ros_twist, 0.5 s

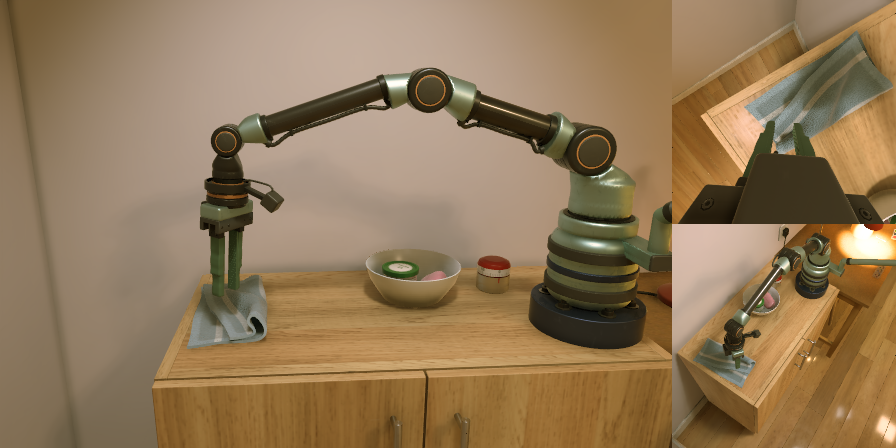R 594 -23 79, 7 0 -100, -55 -83 -4, 26. Camera 473 793 409, -7 -96 -27, -100 7 0

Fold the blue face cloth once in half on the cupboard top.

twist: {linear: {x: -0.027, y: 0.082, z: -0.024}, angular: {x: -0.02, y: 0.12, z: 0.79}}
gripper: {position: 0.026}
